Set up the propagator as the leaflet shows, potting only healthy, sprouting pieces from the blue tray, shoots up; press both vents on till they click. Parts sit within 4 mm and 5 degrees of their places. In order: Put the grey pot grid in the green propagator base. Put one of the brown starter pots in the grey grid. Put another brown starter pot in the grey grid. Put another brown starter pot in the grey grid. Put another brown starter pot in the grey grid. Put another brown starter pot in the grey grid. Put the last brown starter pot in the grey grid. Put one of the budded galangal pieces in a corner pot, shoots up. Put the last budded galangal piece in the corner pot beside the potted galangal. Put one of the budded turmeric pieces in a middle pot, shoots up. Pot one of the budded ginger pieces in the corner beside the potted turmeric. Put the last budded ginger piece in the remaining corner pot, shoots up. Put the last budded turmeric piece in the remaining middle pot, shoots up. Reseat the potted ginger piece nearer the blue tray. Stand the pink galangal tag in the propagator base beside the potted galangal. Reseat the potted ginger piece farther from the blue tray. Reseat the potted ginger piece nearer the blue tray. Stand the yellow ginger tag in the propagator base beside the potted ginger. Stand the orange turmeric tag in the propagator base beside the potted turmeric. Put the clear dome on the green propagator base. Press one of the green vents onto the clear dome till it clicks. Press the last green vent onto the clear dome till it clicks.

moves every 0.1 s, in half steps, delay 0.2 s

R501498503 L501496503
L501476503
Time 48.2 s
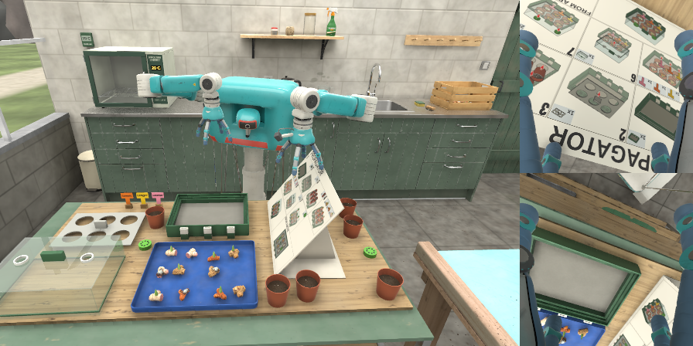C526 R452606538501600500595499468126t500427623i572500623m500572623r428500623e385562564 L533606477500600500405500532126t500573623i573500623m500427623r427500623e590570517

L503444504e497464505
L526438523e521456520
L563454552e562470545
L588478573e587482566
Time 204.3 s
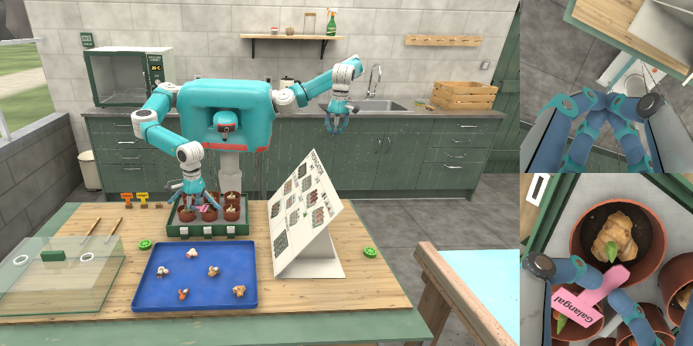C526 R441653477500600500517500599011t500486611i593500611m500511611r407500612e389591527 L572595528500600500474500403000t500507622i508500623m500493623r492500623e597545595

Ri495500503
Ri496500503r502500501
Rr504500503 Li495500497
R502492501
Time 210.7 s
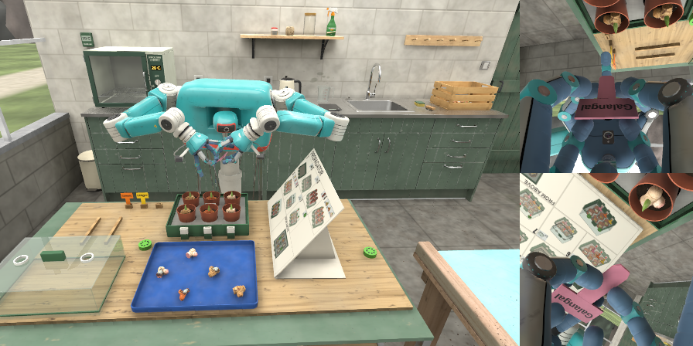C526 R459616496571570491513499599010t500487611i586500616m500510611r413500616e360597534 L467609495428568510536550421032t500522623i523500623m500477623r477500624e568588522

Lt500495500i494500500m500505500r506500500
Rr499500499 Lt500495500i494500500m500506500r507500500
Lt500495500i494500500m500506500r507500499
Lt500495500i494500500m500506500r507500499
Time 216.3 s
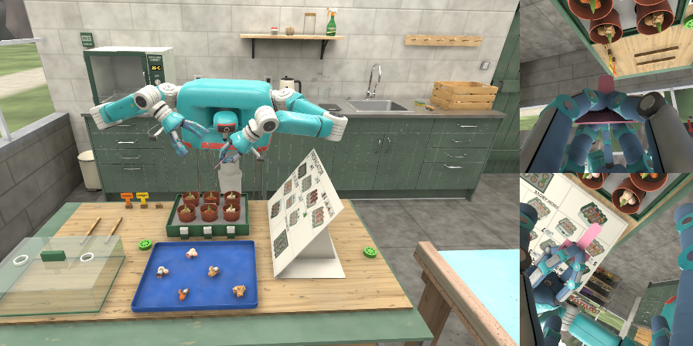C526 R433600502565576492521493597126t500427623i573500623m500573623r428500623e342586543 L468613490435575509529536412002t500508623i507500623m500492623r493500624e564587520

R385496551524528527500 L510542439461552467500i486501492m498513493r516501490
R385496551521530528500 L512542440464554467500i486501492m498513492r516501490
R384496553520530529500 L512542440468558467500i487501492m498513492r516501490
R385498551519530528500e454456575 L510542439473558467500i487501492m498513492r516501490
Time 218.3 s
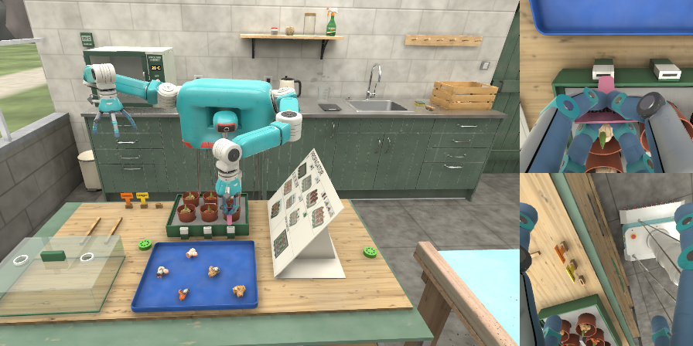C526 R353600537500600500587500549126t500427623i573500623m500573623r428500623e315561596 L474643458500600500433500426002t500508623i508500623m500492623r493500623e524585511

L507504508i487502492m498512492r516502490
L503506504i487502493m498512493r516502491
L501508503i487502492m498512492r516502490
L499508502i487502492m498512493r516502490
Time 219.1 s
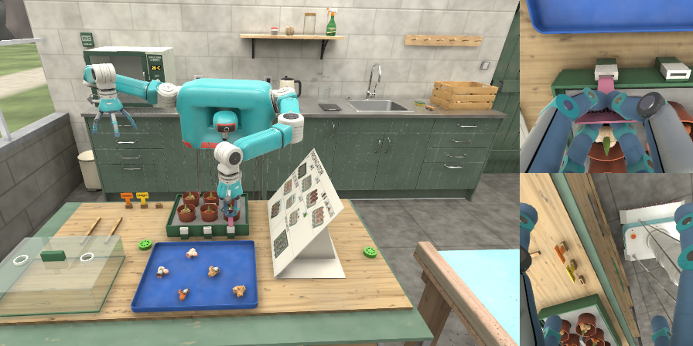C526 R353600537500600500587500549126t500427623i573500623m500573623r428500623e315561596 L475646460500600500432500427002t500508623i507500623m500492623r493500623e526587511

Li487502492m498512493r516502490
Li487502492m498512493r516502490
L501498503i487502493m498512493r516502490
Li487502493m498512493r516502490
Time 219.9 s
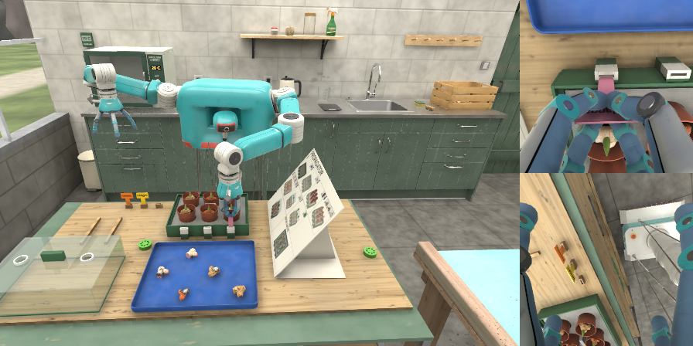C526 R353600537500600500587500549126t500427623i573500623m500573623r428500623e315561596 L475646460500600500432500427002t500508623i508500623m500492623r493500623e526587511

L500494500i487502493m498512493r516502490
L499498502i487502493m498512493r516502490
L499502502i487502493m498512493r516502490
L501504503i487502492m498512493r516502490
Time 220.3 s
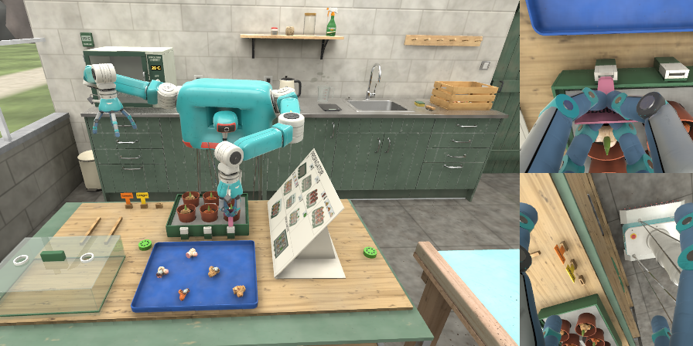C526 R353600537500600500587500549126t500427623i573500623m500573623r428500623e315561596 L475646459499600500431499427002t500508623i508500623m500492623r493500623e526587511

L501506503i487502492m498512493r516502490
L502508501i487502492m498512493r516502490
L499508502i487502493m498512494r516502490
L499508502i487502493m498512494r516502490
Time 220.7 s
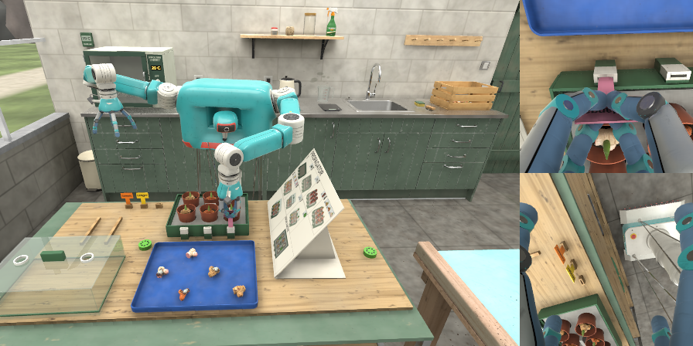C526 R353600537500600500587500549126t500427623i573500623m500573623r428500623e315561596 L475648459499600500431499427002t500508623i507500623m500492623r493500623e526588511

L501510503i487502493m498512493r516502490
L501510503i487502492m498512493r516502490
L499508502i487502492m498512493r516502490
L499506502i487502492m498512493r516502490
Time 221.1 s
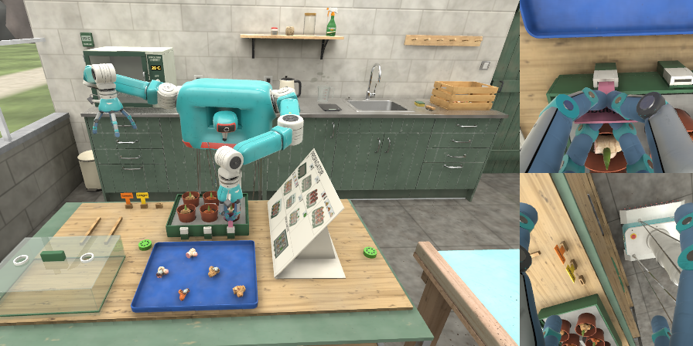C526 R353600537500600500587500549126t500427623i573500623m500573623r428500623e315561596 L475650460499600500431499427002t500508623i508500623m500492623r493500623e526589511

Li487502493m498512493r516502490
Li487502493m498512493r516502490
Li487502493m498512493r516502490
Li487502492m498512493r516502490
Li487502492m498512493r516502490
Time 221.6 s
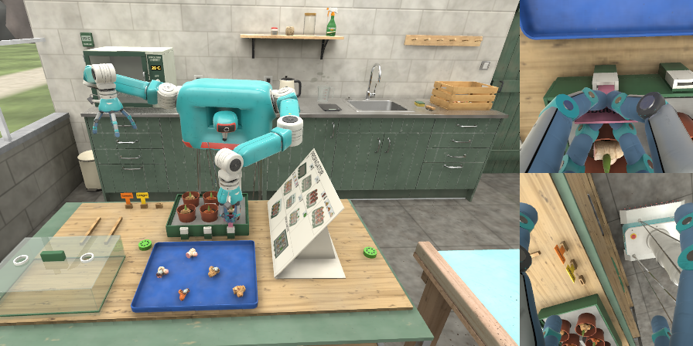C526 R353600537500600500587500549126t500427623i573500623m500573623r428500623e315561596 L475652460499600500431499427002t500508623i508500623m500492623r493500623e526590511

Rt500502500i498500499m500497500r502500500 Lt499492496i488502493m498511494r515502491
R521508491500510500500t500511500i490500499m500489500r510500500 L502498501t500496498i495501497m499505497r507501496
R549524477500522500500t500513500i489500499m500487500r512500500 L502500501t500501500i501500500m500499500r499500500
R576538464500534500500t500511500i489500500m500488500r511500500 L500500500t500502500i502500500m500498500r498500500
R594546453499542502500t500508500i488500500m500488500r511500500 Lt500503500i503500500m500497500r497500500
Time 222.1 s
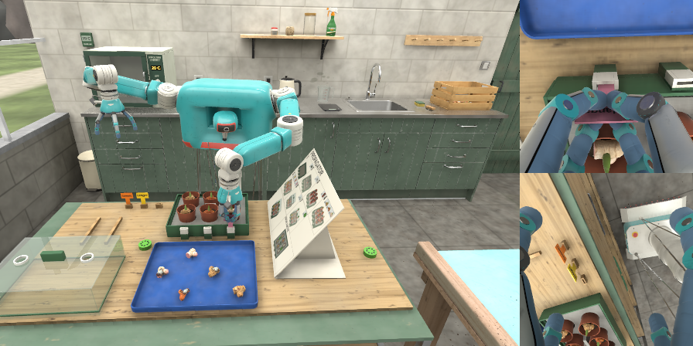C526 R358602534500600501591500542114t500436623i564500623m500563623r436500623e315563590 L475652460499600500431499427004t500509623i508500624m500491623r492500624e526590511

R602550451497546501500t500506500i487500500m500488500r511500500 L501496503t500504500i504500500m500496500r497500500
R605552450498550499500t500505500i488500500m500488500r511500500 L501494503t500510500i510500500m500490500r489500500
R605552450498550499500t500505500i488500500m500488500r511500500e560536394 L501482503t500511500i512500500m500489500r487500500
R605552450498548499500t500506500i488500500m500488500r512500500e570530401 L499468502t500508500i509500500r490500500
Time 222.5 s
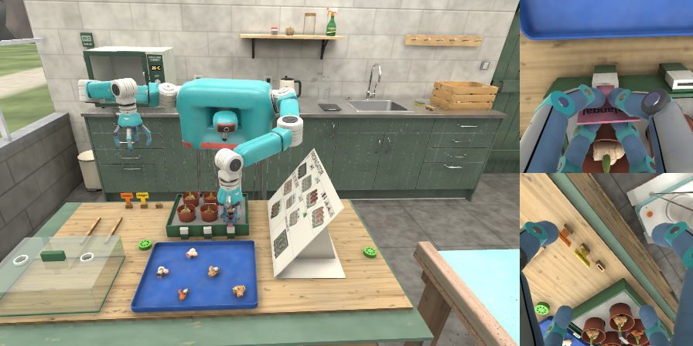C526 R380614523500600501600500509091t500445623i550500623m500550623r449500623e323573565 L475652459499600500431499427013t500514623i513500623m500487623r488500624e526590511

R605550450498548499500t500508500i488500500m500488500r512500500 L510456515
R603550449498548499500t500509500i488500500m500488500r512500500 L526450532
R605552450498548499500t500509500i488500500m500488500r512500500 L545446556
R604552452497548501500t500511500i488500500m500488500r512500500 L561448581501500498500
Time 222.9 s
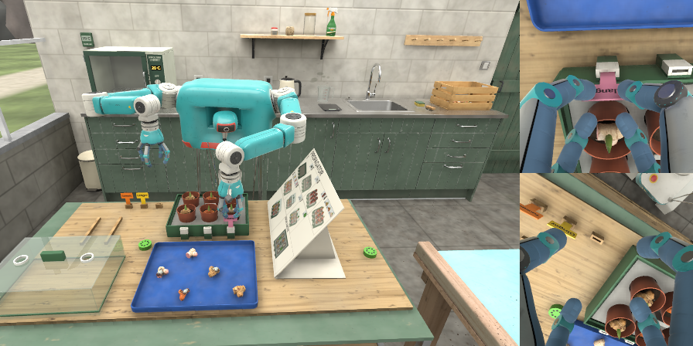C526 R403626511500600501596500472070t500454623i537500623m500536623r462500623e340580545 L478643463499600500431499427030t500522623i521500623m500478623r479500624e532585511

R601548453497548501500t500512500i488500500m500489500r513500500 L569448595
R596546454498544499500t500512500i495500500m500495500r506500500 L572450598
R577538462498536499500t500512500i495500500m500495500r506500500 L572450598
R556526473498526499500t500507500i498500499m500498499r502500499 L570450597
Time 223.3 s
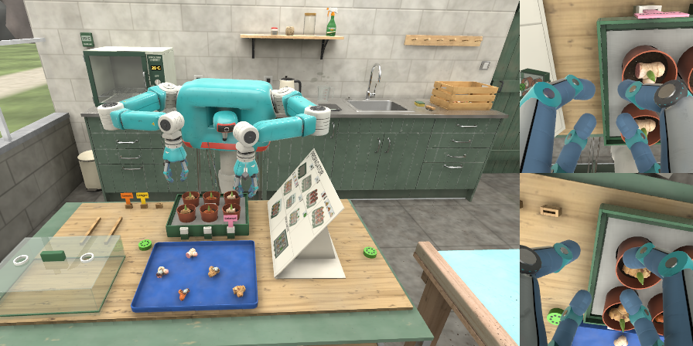C526 R425638500499600501580501440044t500467623i525500623m500524623r475500624e361588532 L492632482500600499431499428030t500522623i522500623m500478623r478500624e556579516

R528512486498516499500t500503499i491500498m500491498r509500498 L568450596
Rt500504500i498500500m500499500r502500500 L570450597
R501498503t500503499i497500499m500497499r503500499 L568452592
Rt500500501i502500501m500503501r498500501 L566454588
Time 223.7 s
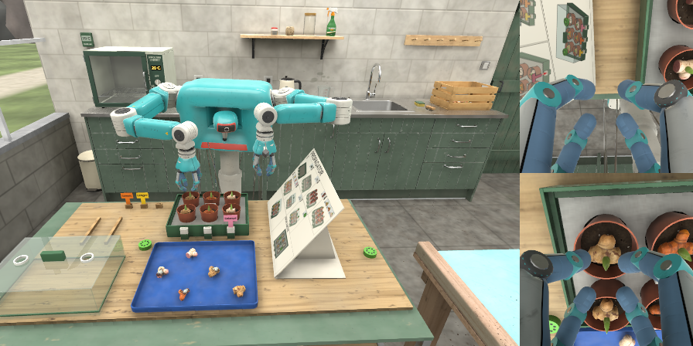C526 R433642496499600501572501430031t500474623i520500622m500519622r480500623e369590530 L507622502500600499431499428030t500522623i522500623m500478623r478500624e575572527

Rt500501500i499500500m500499500r501500500 L554462573
Rt500504499i495500498m500495498r505500498 L538472552
Rt500502500i501500500m500501500r499500500 L520482529
hold
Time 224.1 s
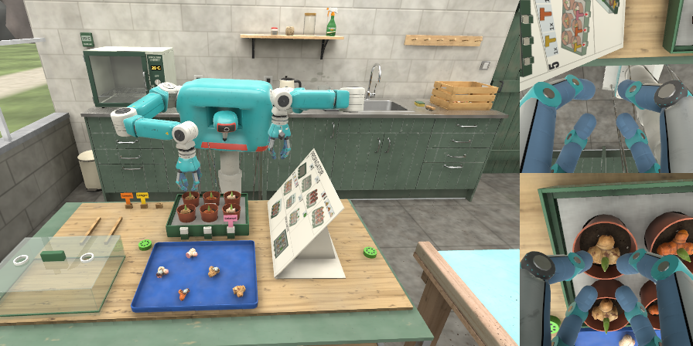C526 R433642497500600500572501430029t500477623i519500622m500519622r481500623e369590530 L519614518500600499431499428030t500522623i522500623m500478623r478500624e587566540

Rt500500501i504500502
hold
Rt500502500i500500501m500500501r501500501
R500510500t500506500i495500500m500496501r504500501
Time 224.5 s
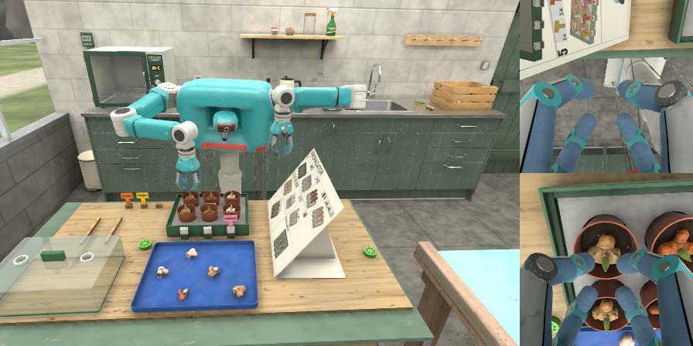C526 R433642496500600500572500430029t500478623i521500623m500521623r479500623e369590530 L520614519500600500431500428030t500522623i522500623m500478623r478500624e588565541

R498528499498498499500r505500500
R500536500t500505500i494500500m500495500r506500500
R499530502t500505500i494500500m500494500r506500500
R500518500t500505500i494500500m500494500r506500500
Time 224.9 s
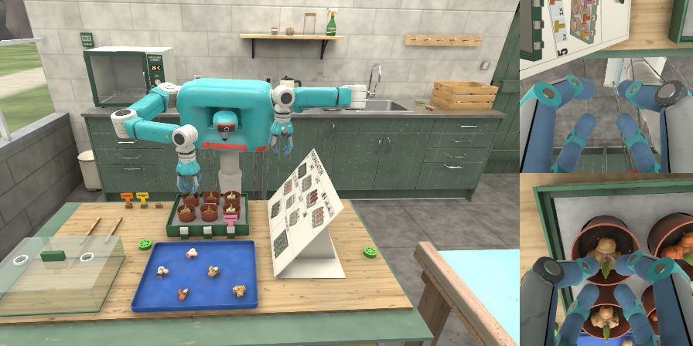C526 R433647496500600500572500431020t500484623i517500623m500517624r483500623e369593530 L520614519500600500431500428030t500522623i522500623m500478623r478500624e588565541

Rt500505500i494500500m500494500r506500500
Rt500505499i494500499m500494499r506500499
Rt500505499i494500499m500494499r506500499
Rt500505500i494500500m500494500r506500500
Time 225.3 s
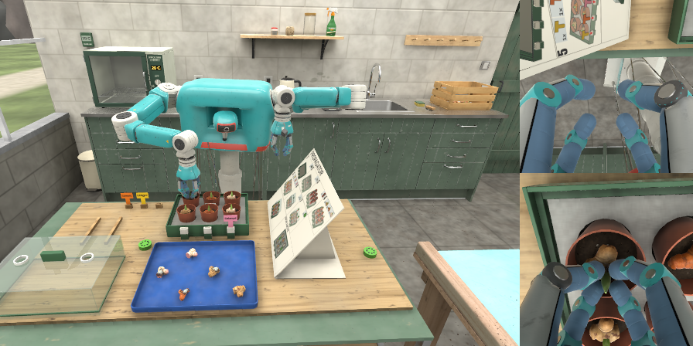C526 R433650496500600500572500431008t500490623i511500624m500511624r489500624e369595531 L520614519500600500431500428030t500522623i522500623m500478623r478500624e588565541

Rt500501499i497500498m500497498r503500498
Rt500503498i494500496m500494496r506500496
hold
Ri495500497m500495497
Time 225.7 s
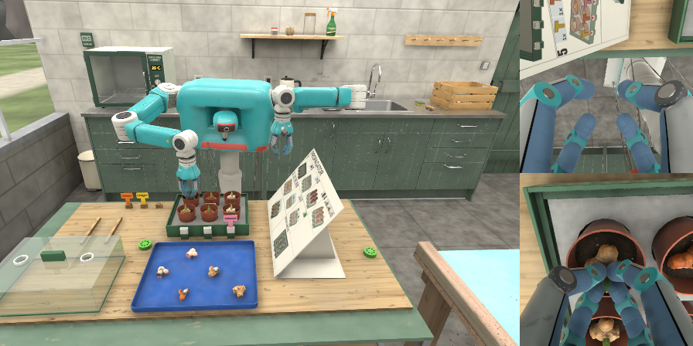C526 R433650496500600500572500431005t500491623i509500624m500509624r491500624e369595531 L520614519500600500431500428030t500522623i522500623m500478623r478500624e588565541

hold
hold
R499496502
R498494504500498500500
R499494506500496500500
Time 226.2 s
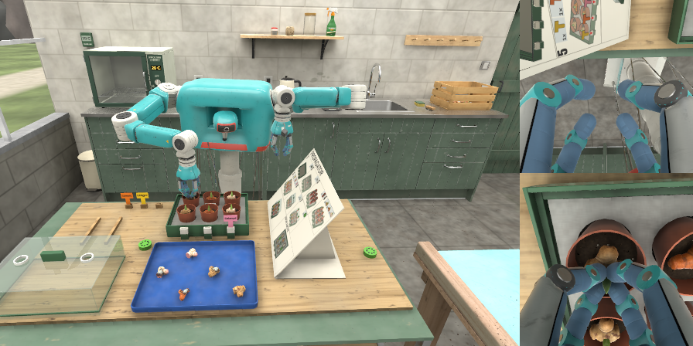C526 R433650496500600500572500431005t500491623i509500623m500509623r491500623e369595531 L520614519500600500431500428030t500522623i522500623m500478623r478500624e588565541

R499496506500496500500
hold
R498500504
R499502502
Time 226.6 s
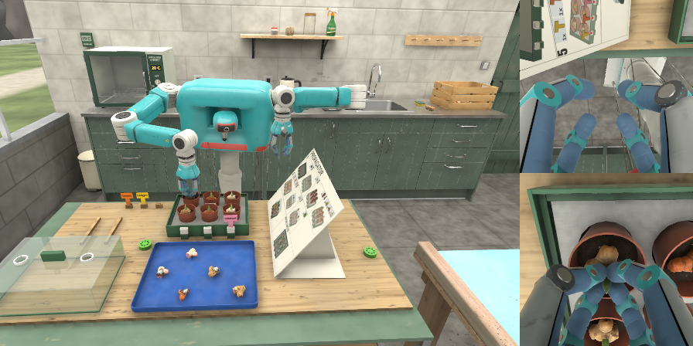C526 R432649497500600500574500433005t500491623i509500623m500509623r491500623e368595531 L520614519500600500431500428030t500522623i522500623m500478623r478500624e588565541

hold
hold
R501496503m500496498r505500498
R501494503t500501499i498500499m500498499r502500499
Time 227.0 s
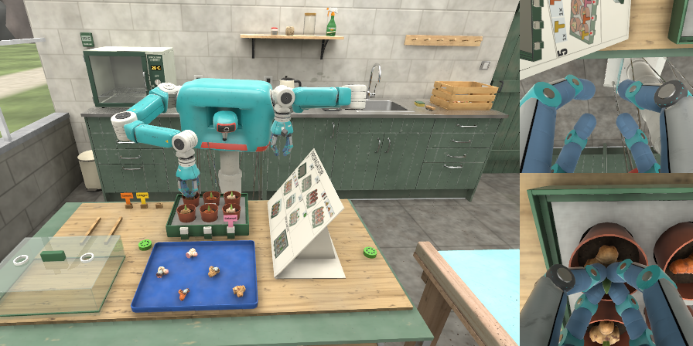C526 R432650497500600500574500433005t500491623i509500623m500509623r491500623e368595531 L520614519500600500431500428030t500522623i522500623m500478623r478500624e588565541

Rt500499500i501500500m500501500r499500500
R499492502t500498500i502500500m500502500r498500500
R499482502t500497500i503500500m500503500r497500500
R502470496t500496500i504500500m500504500r496500500
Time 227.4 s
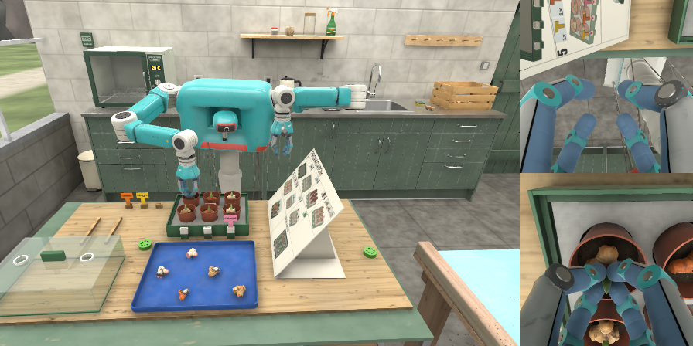C526 R432649497500600500574500433007t500490623i510500623m500511623r490500623e368594531 L520614519500600500431500428030t500522623i522500623m500478623r478500624e588565541

R503466474500498500500t500491500i509500500m500509500r491500500
R504468450t500491500i510500500m500509500r490500500
R505478423500496500500t500493500
R507488408499494502500
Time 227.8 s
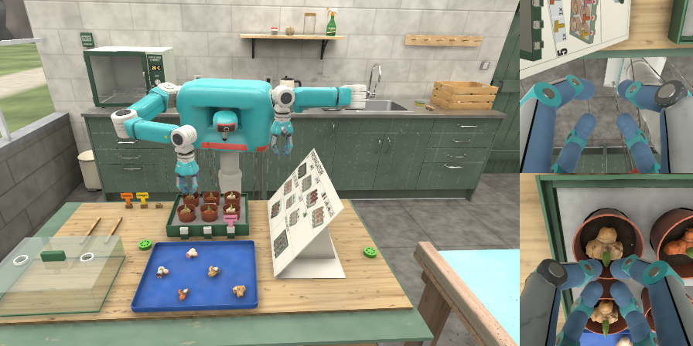C526 R433643491500600500574500433022t500482623i517500623m500517623r483500623e371591529 L520614519500600500431500428030t500522623i522500623m500478623r478500624e588565541

R505492421i502500500m500502500
R502494446497498501500 L501498503
R501496473
hold
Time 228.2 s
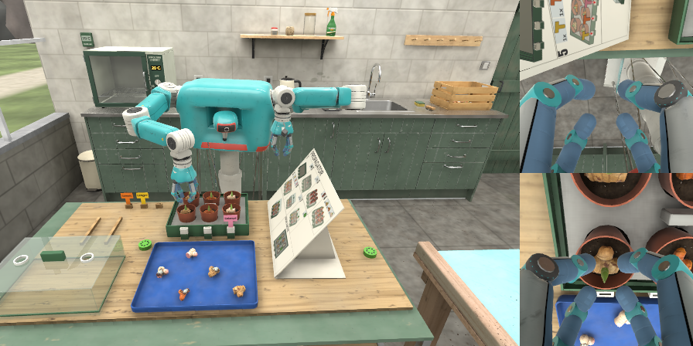C526 R434642474500600500576500436029t500479623i522500623m500521623r478500623e384588527 L520614519500600500431500428030t500522623i522500623m500478623r478500624e588565541

hold
hold
R499516502500498500500t500504500i496500500m500496500r505500500
R499534502t500505500i495500500m500495500r506500500e501514503
R499538502t500505500i495500500m500495500e501514503
